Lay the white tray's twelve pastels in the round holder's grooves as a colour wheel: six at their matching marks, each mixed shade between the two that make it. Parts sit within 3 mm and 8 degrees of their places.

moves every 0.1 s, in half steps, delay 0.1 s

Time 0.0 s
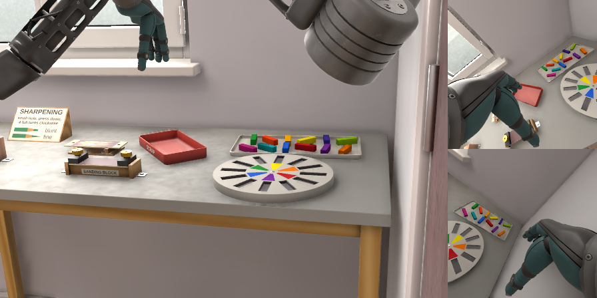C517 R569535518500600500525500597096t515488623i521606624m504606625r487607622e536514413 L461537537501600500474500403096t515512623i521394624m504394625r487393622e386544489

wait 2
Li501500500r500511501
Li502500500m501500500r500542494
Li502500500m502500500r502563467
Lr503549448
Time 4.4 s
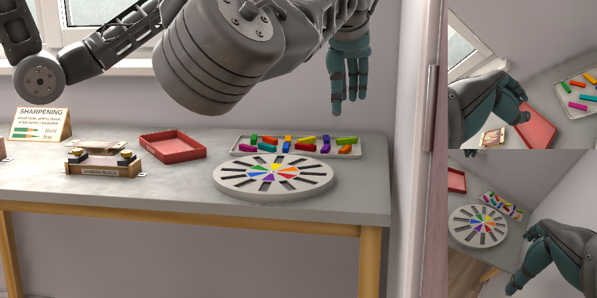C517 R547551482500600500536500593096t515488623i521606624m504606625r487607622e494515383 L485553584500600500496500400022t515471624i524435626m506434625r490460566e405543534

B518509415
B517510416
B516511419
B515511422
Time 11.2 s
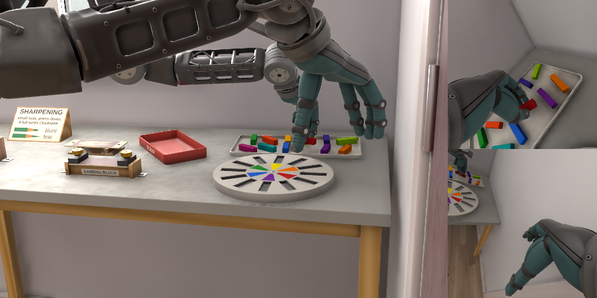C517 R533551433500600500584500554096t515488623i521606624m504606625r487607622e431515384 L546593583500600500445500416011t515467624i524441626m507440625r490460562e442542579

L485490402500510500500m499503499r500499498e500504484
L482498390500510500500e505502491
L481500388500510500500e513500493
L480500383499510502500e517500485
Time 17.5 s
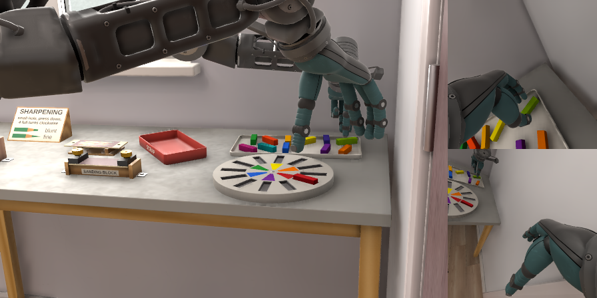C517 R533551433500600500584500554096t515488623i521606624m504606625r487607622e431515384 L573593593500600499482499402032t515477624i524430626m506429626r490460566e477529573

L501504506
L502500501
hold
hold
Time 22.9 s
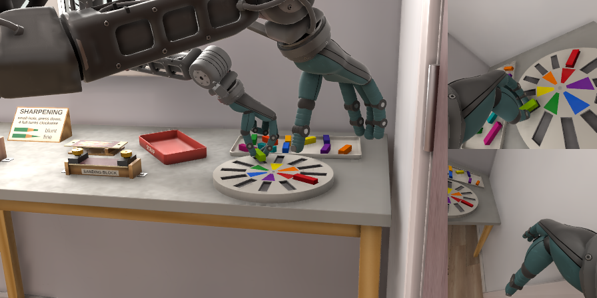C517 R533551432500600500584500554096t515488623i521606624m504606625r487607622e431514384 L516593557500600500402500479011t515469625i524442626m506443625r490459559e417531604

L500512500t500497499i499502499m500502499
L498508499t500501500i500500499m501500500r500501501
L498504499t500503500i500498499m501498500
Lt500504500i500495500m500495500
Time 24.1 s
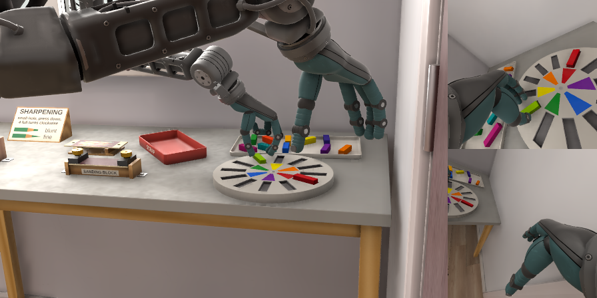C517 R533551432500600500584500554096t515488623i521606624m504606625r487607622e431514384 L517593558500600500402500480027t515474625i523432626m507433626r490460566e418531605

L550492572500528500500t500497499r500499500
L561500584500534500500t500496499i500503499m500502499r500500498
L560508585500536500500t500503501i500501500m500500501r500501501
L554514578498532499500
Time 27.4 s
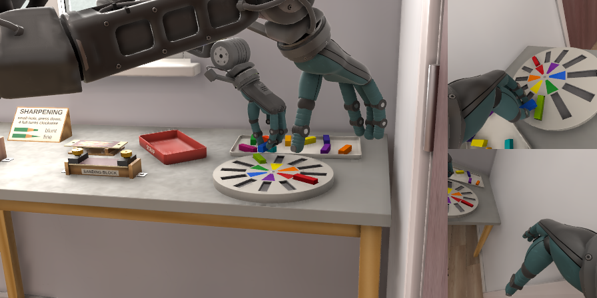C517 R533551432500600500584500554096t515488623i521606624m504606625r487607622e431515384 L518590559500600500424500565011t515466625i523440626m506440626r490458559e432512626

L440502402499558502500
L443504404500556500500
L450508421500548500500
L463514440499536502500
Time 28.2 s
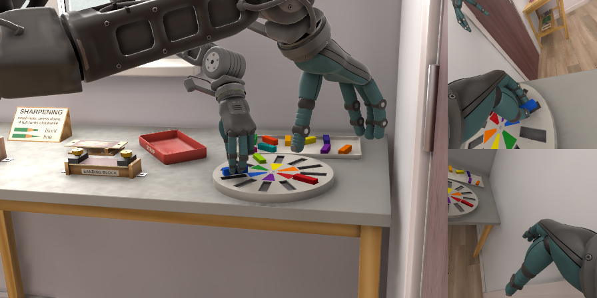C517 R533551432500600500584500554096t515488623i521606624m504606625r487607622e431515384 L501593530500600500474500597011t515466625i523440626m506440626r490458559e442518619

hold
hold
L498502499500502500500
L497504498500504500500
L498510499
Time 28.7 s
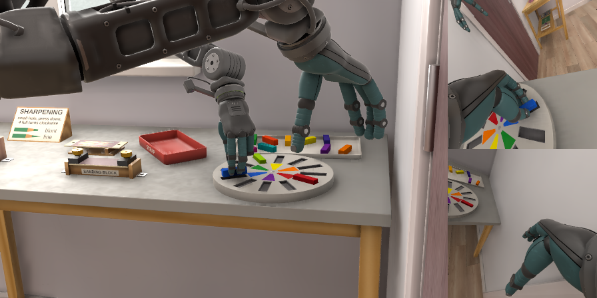C517 R533551432500600500584500554096t515488623i521606624m504606625r487607622e431515384 L500593530500600500474500597011t515466625i523440626m506440626r490458559e442518619

L500514500t500495499i500503499m500503499
Lt500498500i500501500m500501500
L498506499t500501500i500499500m500499500
L500502500t500503500i500496500m500497500
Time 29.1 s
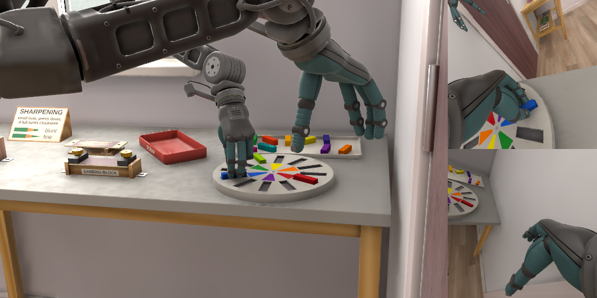C517 R533551432500600500584500554096t515488623i521606624m504606625r487607622e431515384 L500595529500600500476500597012t515467625i524440626m506440626r490458559e442519619

Lt500505500i500495500m500495500
Lt500506500i500495500m500494500r500501503
Lt500503499m500497499r500501505
L500496500r500501505
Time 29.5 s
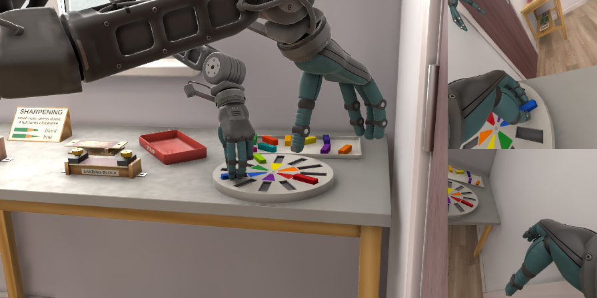C517 R533551432500600500584500554096t515488623i521606624m504606625r487607622e431515384 L500596529500600500476500597023t515472625i523434626m506434626r490459561e442519619

L500490500r500500504
L504478508500496500500i500501499r500500502
L511472519500492500500
L524476547500478500500
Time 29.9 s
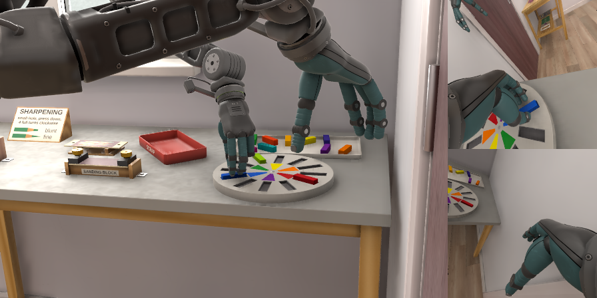C517 R533551432500600500584500554096t515488623i521606624m504606625r487607622e431515384 L500593530500600500474500597023t515473624i523434625m506434625r490459565e442518619

L539484574500464500500
L549492599500452500500
L556496613500446500500r500500501
L560500618500444500500
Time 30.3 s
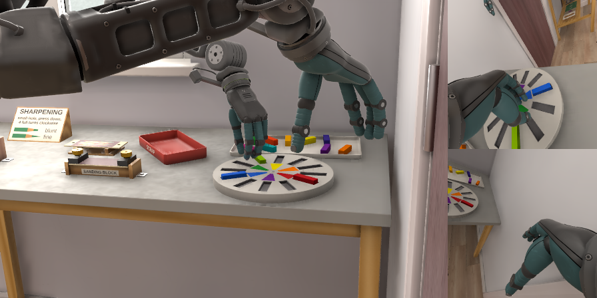C517 R533551432500600500584500554096t515488623i521606624m504606625r487607622e431515384 L509590546500600500449500586023t515473624i523435625m506434625r490460565e437512625

L561500619501444498500
L561500619501442498500
L561502619501442498500
L561504619501444498500
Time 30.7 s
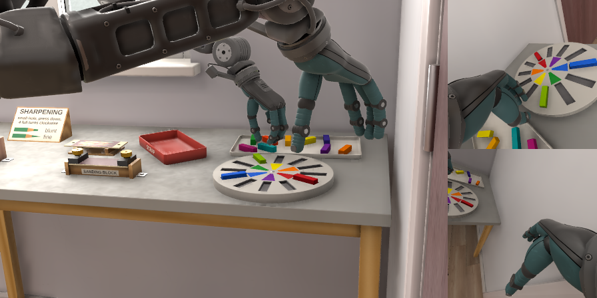C517 R533551432500600500584500554096t515488623i521606624m504606625r487607622e431515384 L522590571500600500419500558023t515473624i523435625m506434625r490460566e431507629

L558506617500444500500e503500500
L554512606500448500500
L547516590501456498500
L530516556501472498500
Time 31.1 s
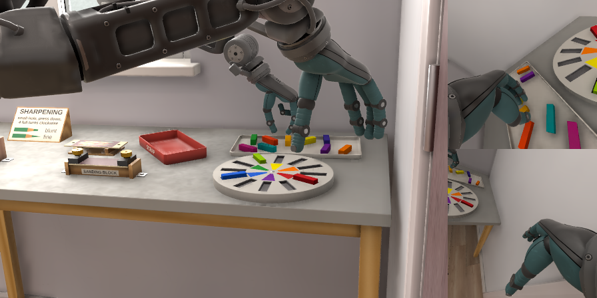C517 R533551433500600500584500554096t515488623i521606624m504606625r487607622e431515384 L534592595500600499403500523023t515473624i523435625m506434625r490460566e431507629

L515510530503486500500
L506506512
L502502504500498500500
hold
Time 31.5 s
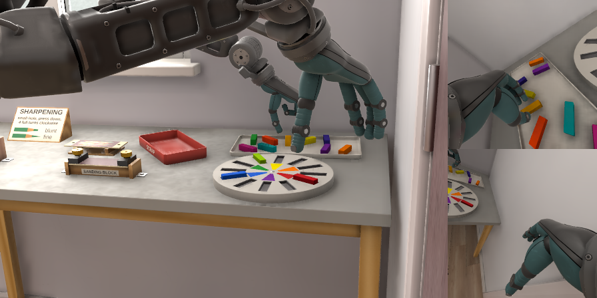C517 R533551432500600500584500554096t515488623i521606624m504606625r487607622e431515384 L537593601500600500401500513023t515473624i523435625m506434625r490460566e432510627

L500500497500500500500
hold
hold
L500506497
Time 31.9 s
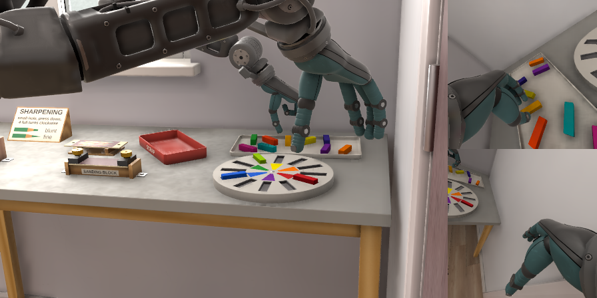C517 R533551432500600500584500554096t515488623i521606624m504606625r487607622e431515384 L537593600500600500401500513023t515473624i523435625m506434625r490460566e432510627

L500514497
L500522497
L500524500t500496500i500503500m500504500
L500518500
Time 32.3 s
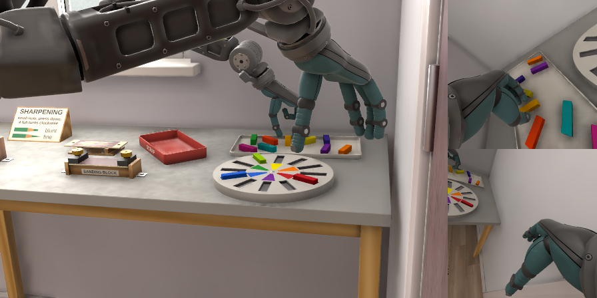C517 R533551432500600500584500554096t515488623i521606624m504606625r487607622e431515384 L537596600500600500401500513023t515473624i523435625m506434625r490460566e433511626

L500510500t500496500i500503500m500504500
L500504500t500496500i500503500m500504500
Li500503500m500504500
Lt500496500i500504500m500504500
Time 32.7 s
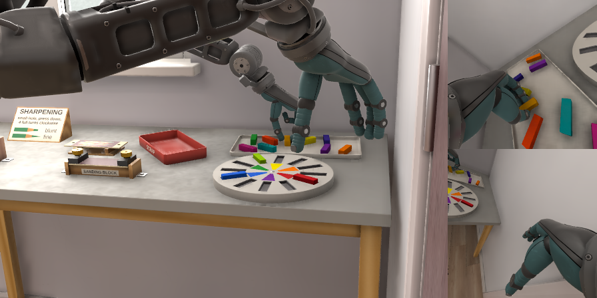C517 R533551432500600500584500554096t515488623i521606624m504606625r487607622e431515384 L537599600500600500401500513013t515468624i523439625m506440625r490460566e433512625

Lt500499500i500499500m501500500
Lt501495499i500501500m500501499r500500498
Lt501494498i500501499m500502499r500500497
L500494500t500494498i500503499m500504499r500500497
L500484500m500504499r500500497
L501468493500504500500r500500497
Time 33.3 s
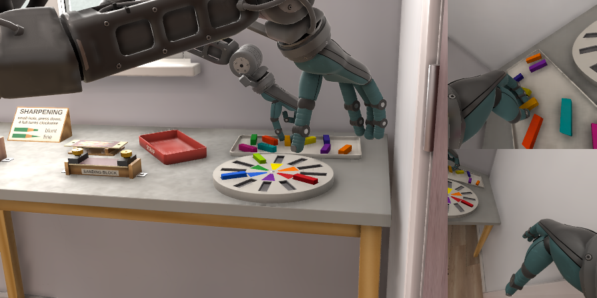C517 R533551432500600500584500554096t515488623i521606624m504606625r487607622e431515384 L537598600500600500401500513012t515466624i524439625m506440625r490459564e433512625

L502458478500508500500r500500497
L502464446500520500500r500499498
L502478410500534500500
L504490378500546500500
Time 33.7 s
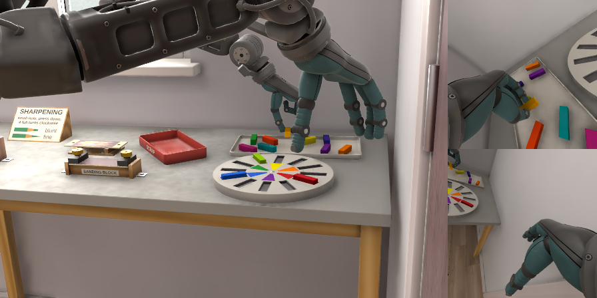C517 R533551433500600500584500554096t515488623i521606624m504606625r487607622e431515384 L537592597500600500402500517011t515467624i524440625m507441625r490459560e433510627

L503496363499552502500
L503502360499554502500
L502506367500552500500
L501512394498540499500
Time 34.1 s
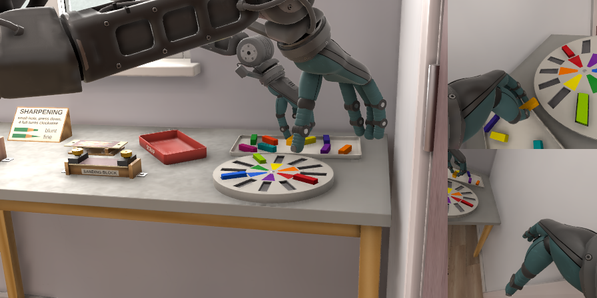C517 R533551432500600500584500554096t515488623i521606624m504606625r487607622e431515384 L537590568500600500415499553011t515467624i524440625m507441625r490459560e442514623

L501516427497528500500
L500514464499516502500
L501510486
hold
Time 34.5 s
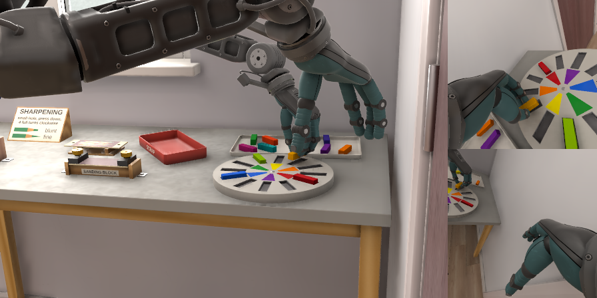C517 R533551432500600500584500554096t515488623i521606624m504606625r487607622e431515384 L538593552500600500429500571011t515467624i524440625m507441625r490458560e449518617

hold
hold
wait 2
L500502500500504500500
L500504500501508498500
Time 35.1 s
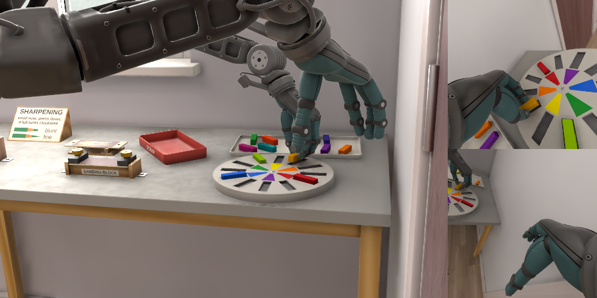C517 R533551432500600500584500554096t515488623i521606624m504606625r487607622e431515384 L537593551500600500429500571011t515467624i524440625m507441625r490458560e450518617

L500508500501508498500
L500512500t501496499r500500499
L500510500t500499500i500501500m500501500r500500499
L500506500t500501500i500499500m500499500r500500501
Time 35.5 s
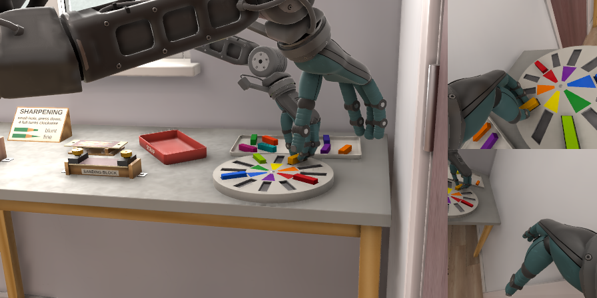C517 R533551432500600500584500554096t515488623i521606624m504606625r487607622e431515384 L537595551500600500433500574012t515467624i524440625m507441625r490458560e451518616

L500502500t500503500i500497500m500496500r500500501
Lt500504500i500495500m500495500
L500496500i500497500m500495500
L500490500i500498500r500501503
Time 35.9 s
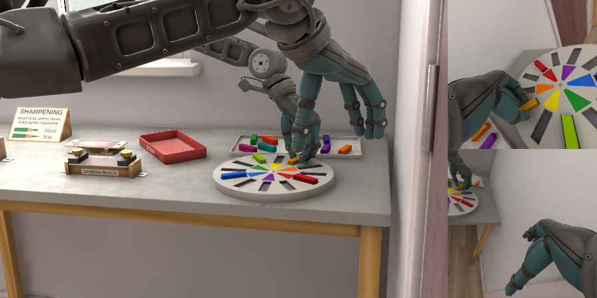C517 R533551432500600500584500554096t515488623i521606624m504606625r487607622e431515384 L538596551500600500433500574018t515470624i524437625m507437626r490458560e451519616

L506480505500498500500r500501504
L519472512500496500500r500501504
L544474532500490500500r500500503
L567484550500484500500r500500502e531488499
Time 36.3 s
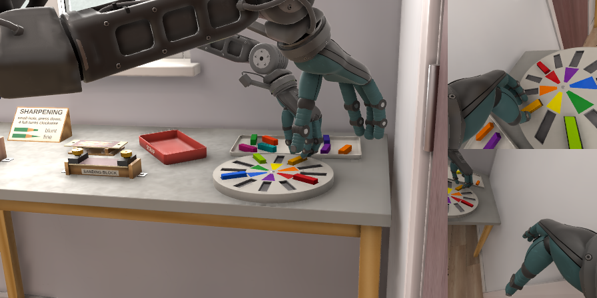C517 R533551432500600500584500554096t515488623i521606624m504606625r487607622e431515384 L538593552500600500432500573022t515472624i524435625m507434626r490460563e451518617

L591496566500480500500
L600504573500476500500
L595512570500478500500
L580516560500482500500
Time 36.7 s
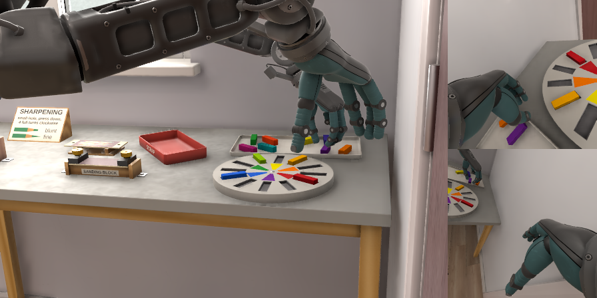C517 R533551433500600500584500554096t515488623i521606624m504606625r487607622e431515384 L556591565500600500422500563022t515472624i524435625m507434626r490460566e459516615

L555516540500488500500
L528510522501492498500
L509506507
L502502504
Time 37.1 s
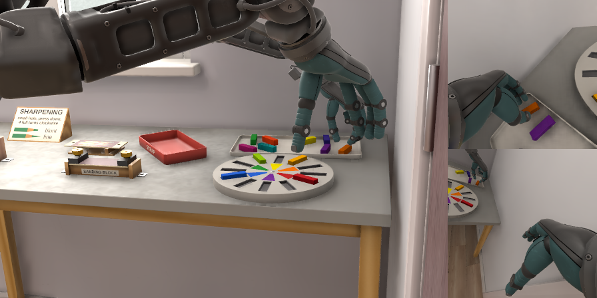C517 R533551432500600500584500554096t515488623i521606624m504606625r487607622e431515384 L568593574499600500417500555022t515472624i524435625m507434626r490460566e467517609

hold
hold
L500506497
L498514496
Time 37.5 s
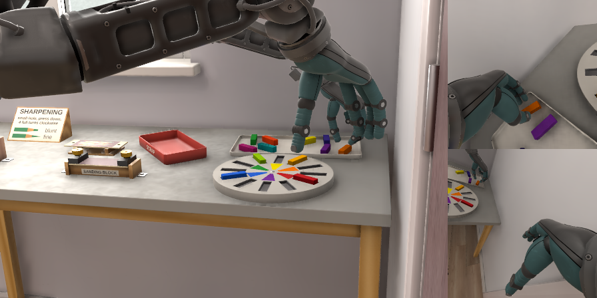C517 R533551432500600500584500554096t515488623i521606624m504606625r487607622e431515384 L569593574500600500416500555022t515472624i524435625m507434626r490460566e467517609

L498520496
L498520499t500495500i500504500m500506500
L500516500
L500510500t500495500i500504500m500506499
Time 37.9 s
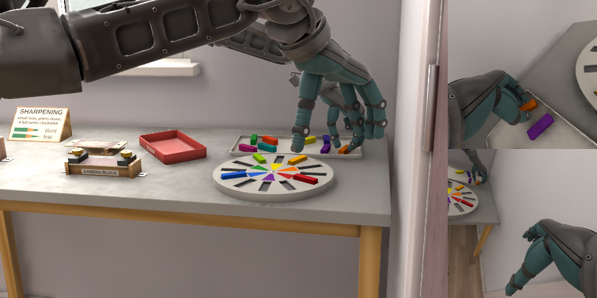C517 R533551432500600500584500554096t515488623i521606624m504606625r487607622e431515384 L569597574500600500416500555017t515469624i524437625m507437626r490460566e467518608

L500506500t500495500i500504500m500506499
Lt500501500i500504500m500501500
Lt500498499i499500500
L499500502t500493498i499501500m499502499r500500499
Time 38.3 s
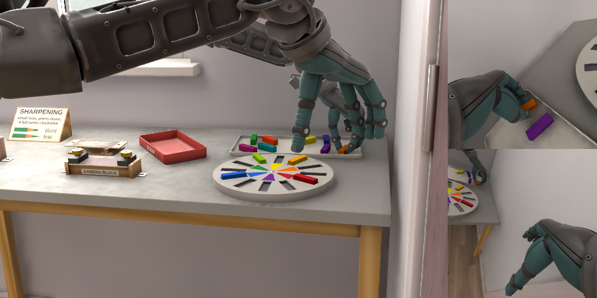C517 R533551432500600500584500554096t515488623i521606624m504606625r487607622e431515384 L569598574500600500416500555013t515468625i524441625m507441626r490460566e468518607

L499496502t500492498r500500497
L500486500i500502499m500504498
L497470495500504500500r500500497
L490458484500510500500i500503499r500500497
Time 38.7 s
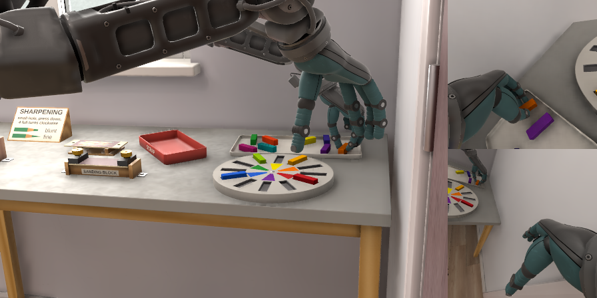C517 R533551432500600500584500554096t515488623i521606624m504606625r487607622e431515384 L568596574500600500417500555011t515466624i524440625m506440625r490460563e467518608

L471464462500524500500
L453478437500538500500
L435492418499550502500r500499498
L428498408499558502500e496500502
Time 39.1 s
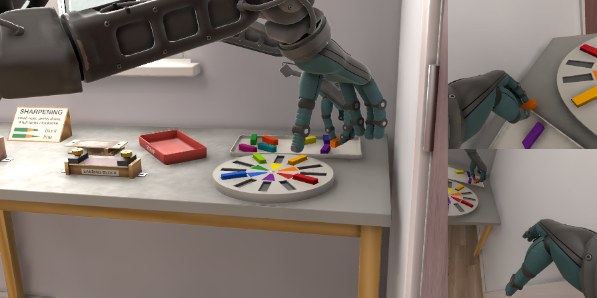C517 R533551432500600500584500554096t515488623i521606624m504606625r487607622e431515384 L561590564500600501429500571011t515466624i524440625m507440625r490460560e465516611

L426502406499560502500
L429504412499558502500
L444512428499546502500
L461516449499532502500
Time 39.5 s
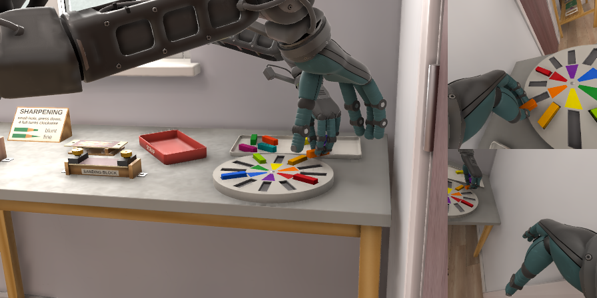C517 R533551432500600500584500554096t515488623i521606624m504606625r487607622e431515384 L546591546500600500464500593011t515466624i524440625m507440625r490459559e464517611

L480514474500516500500
L492508491500506500500
L498504499
hold
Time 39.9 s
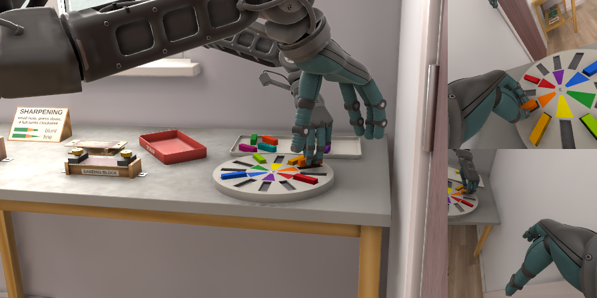C517 R533551432500600500584500554096t515488623i521606624m504606625r487607622e431515384 L542593541500600500475500597011t515466624i524440625m507440625r490459559e465519608

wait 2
L498502499500502500500
L500504497500506500500
L500508497
L500512500t500496499i499502499m499503499
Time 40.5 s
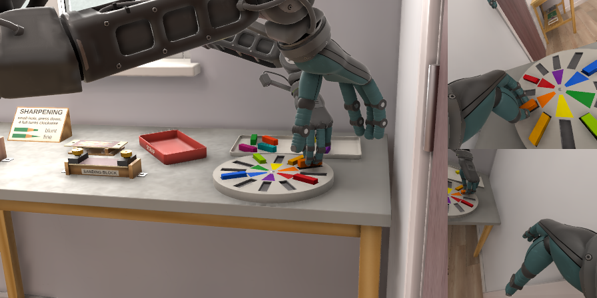C517 R533551432500600500584500554096t515488623i521606624m504606625r487607622e431515384 L542594541500600500476500597011t515466624i524440625m507440625r490459559e465519608

L499510502t500499500i500501500m500501500
L499506502t500501500i500499500m500499500
Lt500503500i500497500m500497500
Lt500505500i500494500m500495500
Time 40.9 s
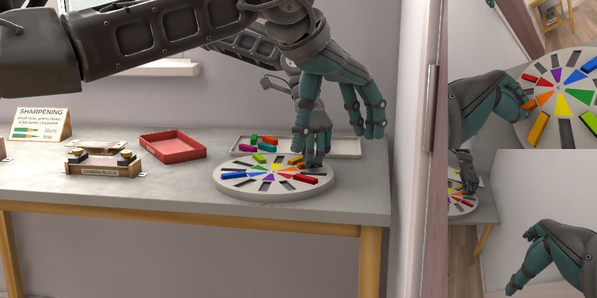C517 R533551432500600500584500554096t515488623i521606624m504606625r487607622e431515384 L542595541500600500477500597013t515467625i524440625m507440626r490459559e465520607

L500496500i500495500
L502490501t500502500m500497500r500501503
L503478510500498500500r500501505
L503472522500496500500r500501506
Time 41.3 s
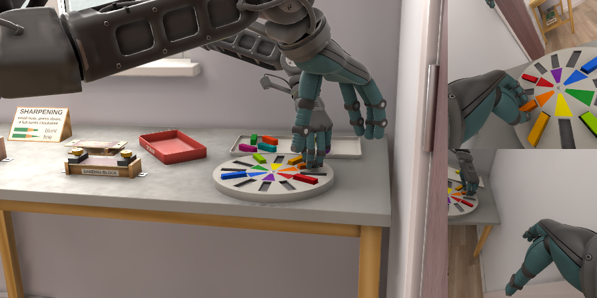C517 R533551432500600500584500554096t515488623i521606624m504606625r487607622e431515384 L542595540500600500477500597022t515472625i524434625m507435626r490459559e465520607

L505476555500492500500i500501500
L509484589500486500500
L513492620500482500500r500500501
L515498636500480500500e472474539
